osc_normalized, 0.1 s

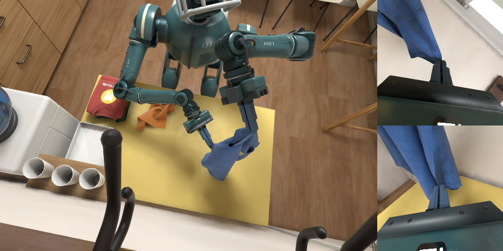R 501 156 967, 65 66 -37, 72 -70 1, 2. L 530 225 1291, 76 49 -43, 6 60 80, 2. Base. Camera 741 70 1796, -33 -1 -94, -21 98 6

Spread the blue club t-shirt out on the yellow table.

[0.000, 0.000, 0.000, 0.000, 0.000, 0.000, 0.93, 0.000, 0.000, 0.000, 0.000, 0.000, 0.000, 0.97, 0.000, 0.000, 0.000]
